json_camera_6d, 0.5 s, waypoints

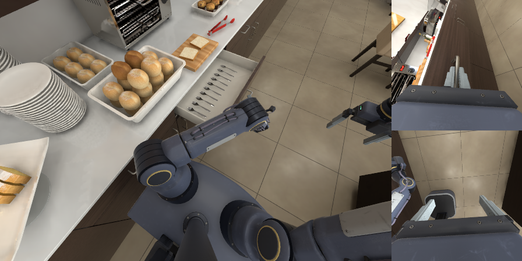R 539 8 521, 0 45 89, 85 47 -24, 110. L 329 -199 906, -1 -76 65, 36 60 71, 10. Camera 772, 0 -45 -89
{"right": {"position": [0.539, 0.008, 0.521], "rotation": [0.526, -0.758, 0.386, 0.851, 0.468, -0.240], "gripper": 0.110}, "left": {"position": [0.329, -0.199, 0.906], "rotation": [0.935, -0.233, -0.268, 0.355, 0.602, 0.715], "gripper": 0.010}}

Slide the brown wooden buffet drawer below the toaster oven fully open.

{"right": {"position": [0.539, 0.008, 0.521], "rotation": [0.525, -0.759, 0.386, 0.851, 0.468, -0.240], "gripper": 0.110}, "left": {"position": [0.383, -0.170, 0.889], "rotation": [0.932, -0.224, -0.285, 0.362, 0.609, 0.706], "gripper": 0.000}}
